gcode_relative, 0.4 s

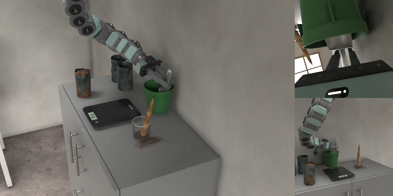R 257 235 154, 91 31 -28, -32 95 3, 30. Camera 1410 -416 850, -78 38 -51, 43 90 2

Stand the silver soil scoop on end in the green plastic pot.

G91 G1 X-3.0 Y-0.8 Z0.9 A0.0 B0.0 C0.0 S65.7
